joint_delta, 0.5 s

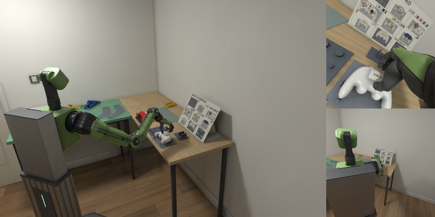R joints 40 27 77 -88 36, 630 -431 73, 1 1 -100, 67 -74 0, 45, tips 15 17 124, 24 77 125, 6 76 125, -10 41 65. Torso joints 657. Base. Camera -771 -984 892, 86 35 -38, 36 -93 -4

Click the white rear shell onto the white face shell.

R568510530407471499t500500500i500500500m500501500r500500500
